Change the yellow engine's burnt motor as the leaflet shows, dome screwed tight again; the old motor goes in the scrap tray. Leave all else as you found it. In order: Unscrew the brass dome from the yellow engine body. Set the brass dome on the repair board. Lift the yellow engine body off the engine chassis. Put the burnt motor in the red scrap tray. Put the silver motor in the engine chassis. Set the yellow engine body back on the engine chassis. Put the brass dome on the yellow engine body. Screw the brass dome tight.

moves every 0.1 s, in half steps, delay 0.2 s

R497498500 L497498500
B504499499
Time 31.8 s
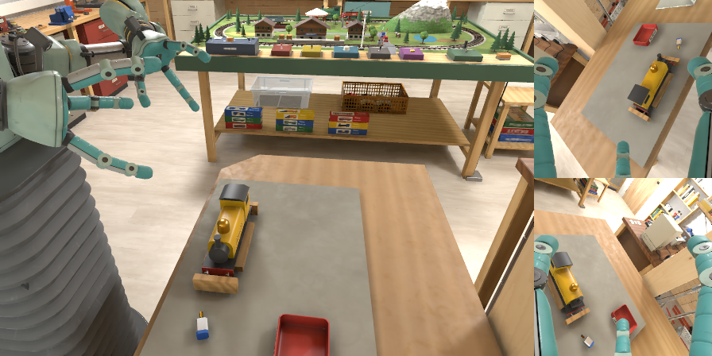C533 R457552371583529547552487416142t500418647i571541647m429541647e396559279 L459566433560550437426504433142t500582647i571459647m429459647e418570531

B515495497
B527491494
B535488492
B535489492
B526491495
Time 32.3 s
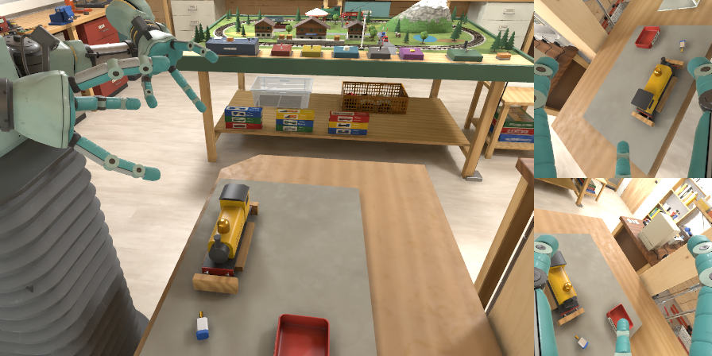C533 R462552367584529546551486415142t500418647i571541647m429541647e400560276 L465565429559549436425504434142t500582647i571459647m429459647e424570528

R488492503 B512496498
hold
hold
hold
hold
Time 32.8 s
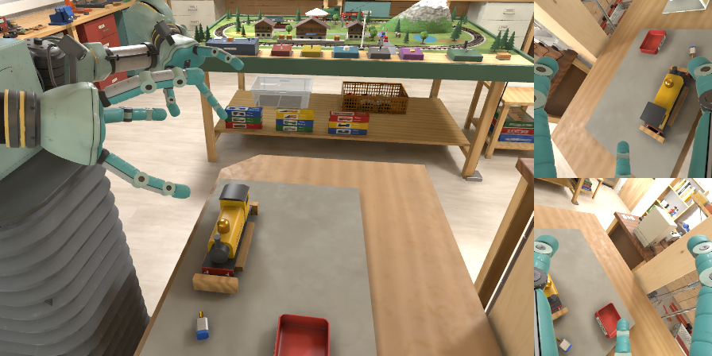C533 R470552360584529545550487415142t500418647i571541647m429541647e408559270 L474565423558550436424505435142t500582647i571459647m429459647e436569522

hold
hold
hold
hold
hold
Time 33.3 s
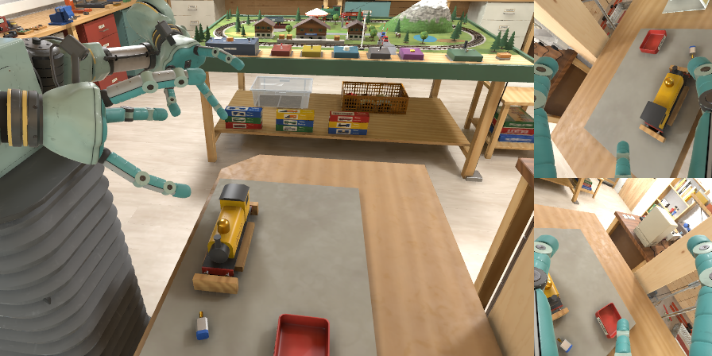C533 R472553360584530545550487415142t500418647i571541647m429541647e408560270 L475566423558550436424504435142t500582647i571459647m429459647e436570522

hold
L501498498
hold
hold
R498506503509506514500t500508500i493496500m507496500 L508508503501504508500t500492500i493504500m507504500
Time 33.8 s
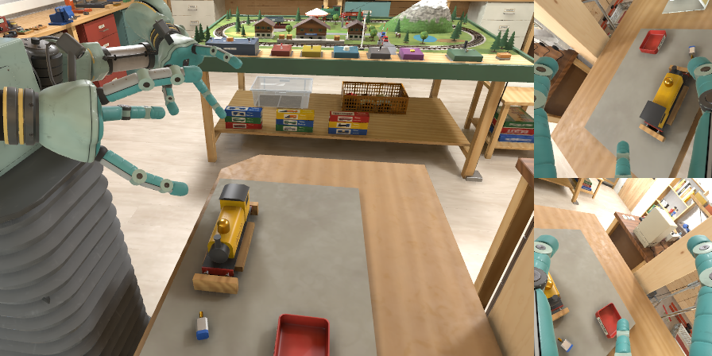C533 R471553361584529545550487415142t500418647i571541647m429541647e408559270 L474566423558550436424504435142t500582647i571459647m429459647e436570522

R501514508521512530500t500512500i490494500m510494500 L521518505504508518500t500488500i489506500m511506500
R505528514534520549500t500511500i490495500m510495500 L538534502506516529500t500489500i490506500m510506500
R509538519543528563500t500508499i491495499m509495499 L551544497509522536500t500492500i491505500m509505500
R508544523546536573500t500506500i491495500m509495500 L557554489509532536500t500494500i490506500m510506500
R507546525547542576500t500505500i491494500m509494500 L558562485509540531500t500495500i490506500m510506500
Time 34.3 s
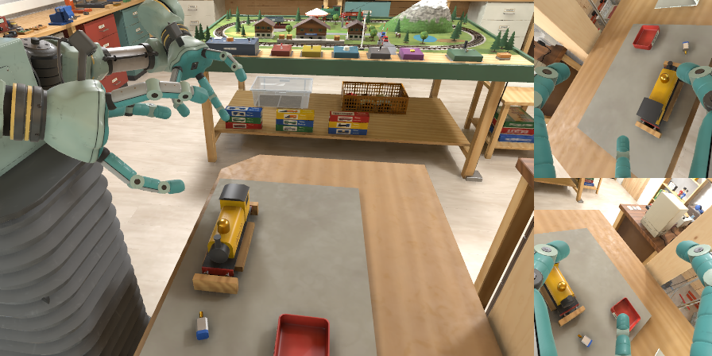C533 R472556362582538544545505411123t500430647i560535647m440535647e411559272 L478569423549557434421498439123t500570647i560465647m440465647e436570522

R506548526545546574500t500506500i490494500m510494500 L553578494511546515500t500494500i491505500m509505500
R506550526543550573500t500507500i490494500m510494500 L548592515514548498500t500493500i491505500m509505500
R507550527541556574500t500508500i490494500m510494500 L537598549522540476500t500492500i496502500m504502500
R508552530537560571500t500508500i490494500m510494500 L520594578526528460500t500492500i496502500m504502500
R508552533534566569500t500508500i490494500m510494500 L502578600532518449500t500492500i497502500
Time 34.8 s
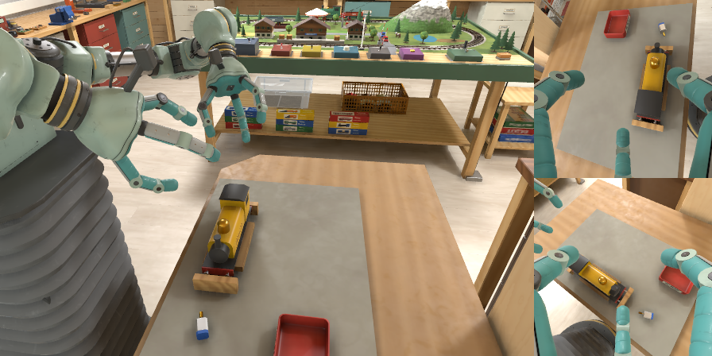C533 R473567366567564538504547412093t500441647i545526647m455526647e422558281 L489585423521568429408490463095t500560647i546473647m454473647e440575517

R507552535531570567500t500508500i489494500m511494500 L486558605531512446500t500501500i496503500m504503500
R510554534528574567500t500508500i489494500m511494500 L479538591529508452500t500497500i490506499m511506499
R510556534525578565500t500511500i489494500m511494500 L479522571524504463500i500500499m501500500
R513560534520582561500t500512500i490494500m510494500 L485510541516502477500i502498500m498499500
R513562537515586558500t500512500i495497500m505497500 L490504520
